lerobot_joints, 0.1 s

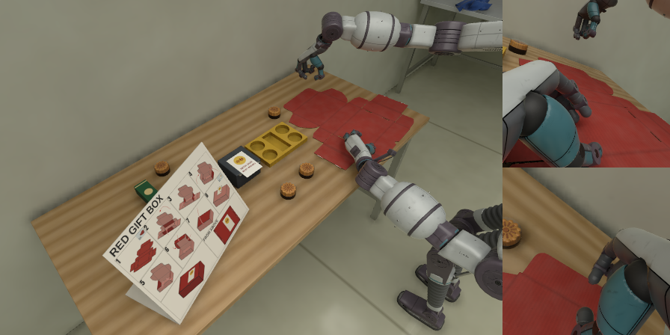R joints 85 13 -61 64 44 -80 39, 882 15 908, -26 -2 -97, 96 7 -26, 23, tips 24 28 133, 25 88 135, 8 54 93. L joints 3 15 -1 114 77 -41 -5, 527 92 802, 15 -87 -47, -97 -3 -25, 44, tips 24 -30 152, 30 -93 155, 5 -96 155. Torso joints 497. Base. Camera 104 1079 1697, 52 -45 -72, -68 -73 -4
{"right_j1.pos": 84.9, "right_j2.pos": 12.7, "right_j3.pos": -61.4, "right_j4.pos": 63.9, "right_j5.pos": 43.9, "right_j6.pos": -80.2, "right_j7.pos": 38.6, "right_grip.pos": 19, "right_thumb_x.pos": 24.1, "right_thumb_y.pos": 28.1, "right_thumb_z.pos": 133.2, "right_index_x.pos": 25.1, "right_index_y.pos": 88.2, "right_index_z.pos": 135.3, "right_middle_x.pos": 8.5, "right_middle_y.pos": 54.2, "right_middle_z.pos": 93.1, "left_j1.pos": 2.9, "left_j2.pos": 15.1, "left_j3.pos": -0.9, "left_j4.pos": 114.0, "left_j5.pos": 76.9, "left_j6.pos": -41.0, "left_j7.pos": -5.0, "left_grip.pos": 37, "left_thumb_x.pos": 24.2, "left_thumb_y.pos": -30.5, "left_thumb_z.pos": 152.3, "left_index_x.pos": 29.8, "left_index_y.pos": -93.2, "left_index_z.pos": 154.6, "left_middle_x.pos": 5.4, "left_middle_y.pos": -96.2, "left_middle_z.pos": 155.2, "t1.pos": 497.3, "forward.pos": 0.0, "left.pos": 0.0, "turn_left.pos": 0.0}

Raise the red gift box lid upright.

{"right_j1.pos": 85.3, "right_j2.pos": 12.6, "right_j3.pos": -61.3, "right_j4.pos": 63.8, "right_j5.pos": 44.0, "right_j6.pos": -80.3, "right_j7.pos": 38.5, "right_grip.pos": 19, "right_thumb_x.pos": 24.4, "right_thumb_y.pos": 27.8, "right_thumb_z.pos": 133.3, "right_index_x.pos": 24.9, "right_index_y.pos": 88.6, "right_index_z.pos": 135.2, "right_middle_x.pos": 8.5, "right_middle_y.pos": 54.9, "right_middle_z.pos": 92.7, "left_j1.pos": 3.0, "left_j2.pos": 15.3, "left_j3.pos": -1.4, "left_j4.pos": 113.3, "left_j5.pos": 75.5, "left_j6.pos": -41.7, "left_j7.pos": -4.3, "left_grip.pos": 53, "left_thumb_x.pos": 2.7, "left_thumb_y.pos": -1.9, "left_thumb_z.pos": 150.8, "left_index_x.pos": 29.7, "left_index_y.pos": -92.7, "left_index_z.pos": 154.6, "left_middle_x.pos": 4.0, "left_middle_y.pos": -80.0, "left_middle_z.pos": 151.3, "t1.pos": 496.0, "forward.pos": 0.3, "left.pos": 0.0, "turn_left.pos": 0.0}
